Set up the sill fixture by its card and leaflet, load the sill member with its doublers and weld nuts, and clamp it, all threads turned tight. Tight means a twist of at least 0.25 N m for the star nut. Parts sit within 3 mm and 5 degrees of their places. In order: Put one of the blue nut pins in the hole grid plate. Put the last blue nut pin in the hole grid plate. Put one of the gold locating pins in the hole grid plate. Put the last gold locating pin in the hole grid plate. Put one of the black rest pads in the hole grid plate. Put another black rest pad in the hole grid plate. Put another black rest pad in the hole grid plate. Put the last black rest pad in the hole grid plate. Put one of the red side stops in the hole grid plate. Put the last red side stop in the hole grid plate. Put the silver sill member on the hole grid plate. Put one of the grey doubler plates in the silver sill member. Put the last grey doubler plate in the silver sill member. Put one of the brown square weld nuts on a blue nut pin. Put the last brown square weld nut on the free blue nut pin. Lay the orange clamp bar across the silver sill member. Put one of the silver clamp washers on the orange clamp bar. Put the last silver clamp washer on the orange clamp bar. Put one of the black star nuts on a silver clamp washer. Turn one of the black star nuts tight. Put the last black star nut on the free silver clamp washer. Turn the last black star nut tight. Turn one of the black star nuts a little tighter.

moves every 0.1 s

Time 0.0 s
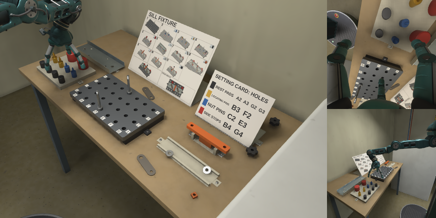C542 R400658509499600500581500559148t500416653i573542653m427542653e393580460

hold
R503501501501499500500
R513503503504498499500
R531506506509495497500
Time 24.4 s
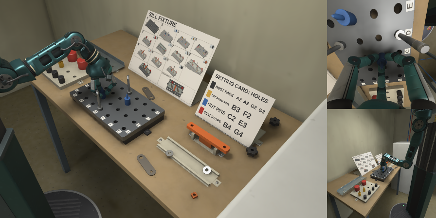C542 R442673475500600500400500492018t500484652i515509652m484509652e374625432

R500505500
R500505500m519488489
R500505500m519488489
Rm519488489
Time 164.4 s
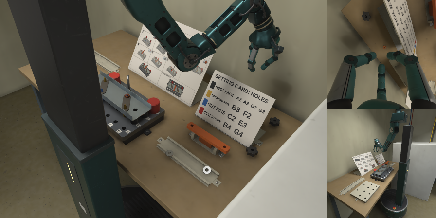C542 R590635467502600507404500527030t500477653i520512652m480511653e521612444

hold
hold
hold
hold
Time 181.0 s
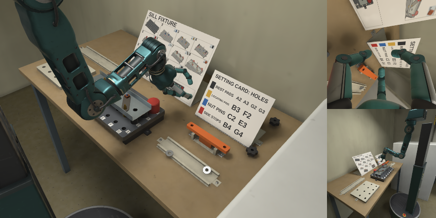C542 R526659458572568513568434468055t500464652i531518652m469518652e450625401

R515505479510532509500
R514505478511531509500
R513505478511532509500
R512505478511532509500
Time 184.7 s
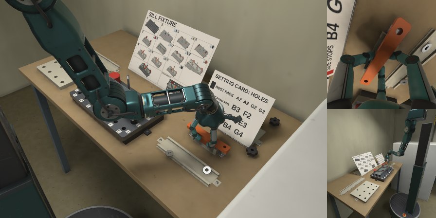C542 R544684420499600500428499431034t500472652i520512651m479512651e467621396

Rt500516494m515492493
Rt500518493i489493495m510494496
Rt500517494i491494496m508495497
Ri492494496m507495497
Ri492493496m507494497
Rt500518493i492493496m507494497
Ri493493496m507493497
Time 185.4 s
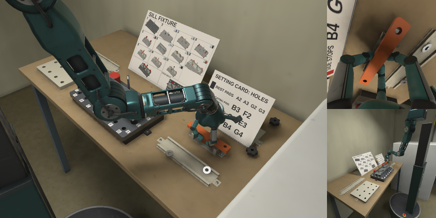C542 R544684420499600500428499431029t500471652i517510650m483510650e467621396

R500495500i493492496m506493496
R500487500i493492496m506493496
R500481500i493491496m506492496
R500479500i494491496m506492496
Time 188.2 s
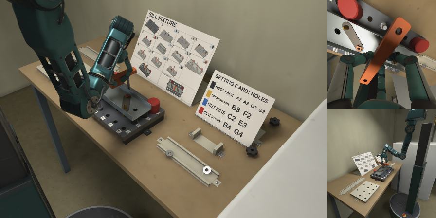C542 R459653467501600499566499425029t500471652i517510650m483510650e445625402

R489505505500490501500i498489497m502489497
R496503502i498489497m502489497
Ri498489497m502489497
Ri498489497m502489497
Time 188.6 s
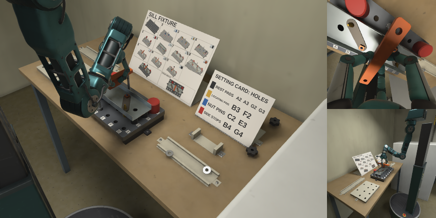C542 R457654468500600499571499429029t500471652i517510650m483510650e444625402

Ri498489497m502489497
R499500500500500499500i498489497m502489497
R498502501498501498500i498489497m502489497
R498503501497501498500i498489497m502489497
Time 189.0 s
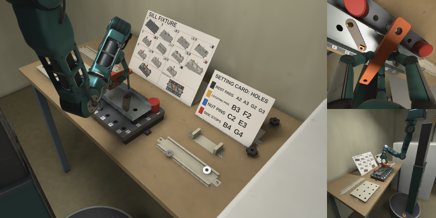C542 R457655469502600497570497429029t500471652i517510650m483510650e444625402

R499504501i498489497m502489497
R500505500i498489497m502489497
R500505499i498489497m502489497
R500504500500500500500i498489497m502489497
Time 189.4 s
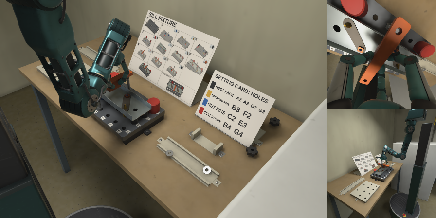C542 R457657469502600496570496428029t500471652i517510650m483510650e444625402

R500504500i498489497m502489497
R500504500i498489497m502489497
R500505500i498489497m502489497
R500505500i498489497m502489497
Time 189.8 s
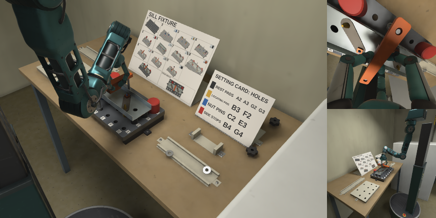C542 R457660469503600496570495429029t500471652i517510650m483510650e444625402

R500504500t500519492i498489497m502489497
R500504500i498489497m502489497
R500505500i498489497m502489497
R500505500i498489497m502489497
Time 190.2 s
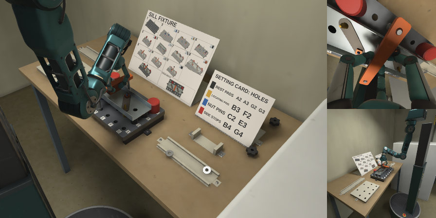C542 R457661469503600496570495429028t500472652i517510650m483510650e443625401

R500506500i498489497m502489497
R500508500i498489497m502489497
R500499501i498490497m501489497
R500495501t500515495i489493494m511494494
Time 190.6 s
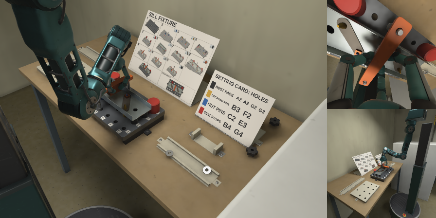C542 R457663469502600496570495428027t500473652i516510649m483510650e443625401

hold
hold
hold
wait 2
R499501500
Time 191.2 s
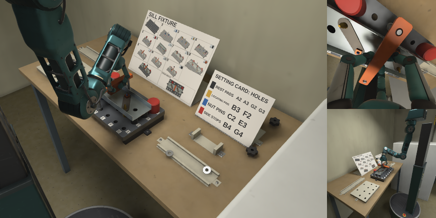C542 R457662469502600496570495429026t500473652i515509649m484509649e443625401

R499503500
R499505501
R499505501
R499505501
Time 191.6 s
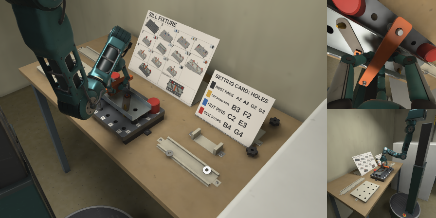C542 R457664468502600496570496428025t500473652i515509649m485509649e443625400

R499505501
R499505501
R499505501
R499503501
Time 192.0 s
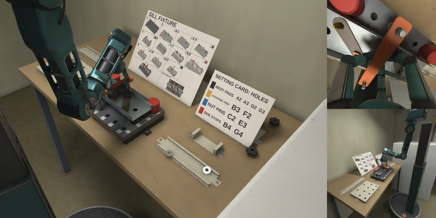C542 R457666468502600496570496428025t500473652i515509649m485509649e443625400

R499501501
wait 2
R499499501t500512495i492495496m507496496
Rt500505499i497498499m503498499
Rt500499500i501500500m499500500
Rt500499500
R499498501t500499500i502501500m498501500
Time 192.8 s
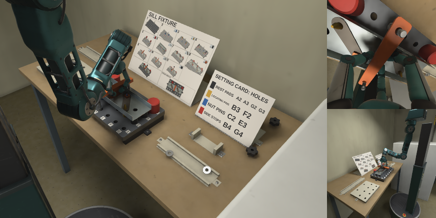C542 R457666468502600496570496428028t500471653i516509649m484510649e443625400

R499496501t500501499i499500499m501500499
R501484499501502501500t500500499i500500499m500500499
R505474494502505502500
R518477480505512505500t500503499
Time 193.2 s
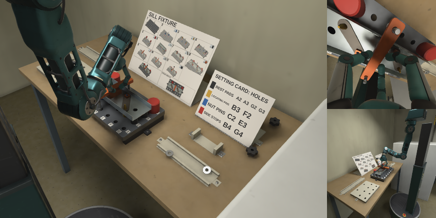C542 R458660468501600498567498426031t500468653i517510649m483510649e443625400

R532489465507519508500
R538498456509522509500t500502500i505503502m496502502
R538503455509522507500i506504503m494503503
R537507455508522506500i507504503m494504503
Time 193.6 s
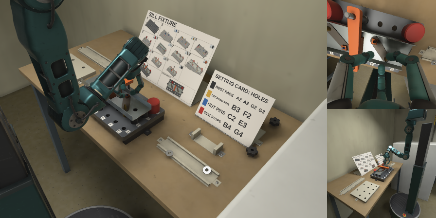C542 R470657455491599510547513413031t500471652i518511650m481511650e438626390

R535510456508523504500m495503502
R534513456509524503500i503502501
R532515455511524502500
R531518454512525500500t500499501
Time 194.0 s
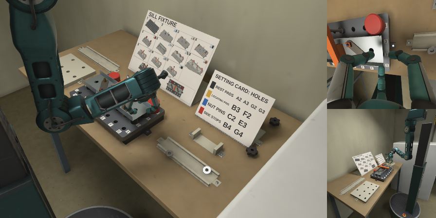C542 R485661437491596527514528405039t500472652i524514652m476514652e429625389

R529521454512526499500
R527523454513526497500
R526525455514526496500
R525527456515528495500
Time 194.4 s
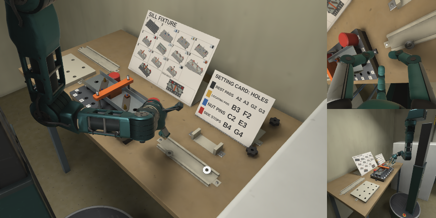C542 R499669416510587549478550416041t500471653i525514652m476514652e427625395

R524527460515528494500
R519525471513524494500
R514521484509518495500
R508514494505510498500
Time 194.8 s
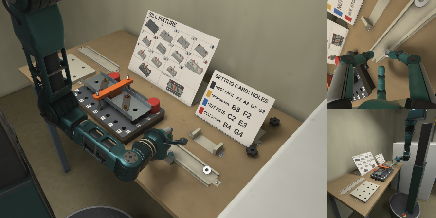C542 R508679404534574557457567439041t500471653i525514652m476514652e430625397

hold
R500502500
R499501500499500500500
R500501500499500500500
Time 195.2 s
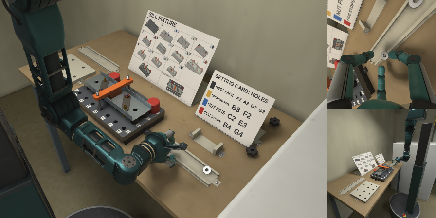C542 R509680403536573557456568441041t500471653i525514652m476514652e431625397

R501500501497498501500
R501499503494496503500
R503498504490495504500
R503498504488494505500
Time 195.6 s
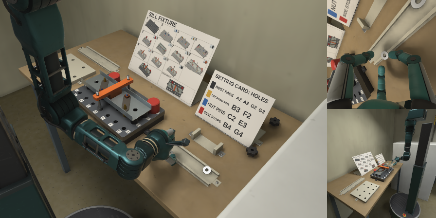C542 R509680404531579552456561434041t500471653i525514652m476514652e430625396

R503498505488493505500
R503498505488493505500
R503499504490494504500
R502499502493495503500
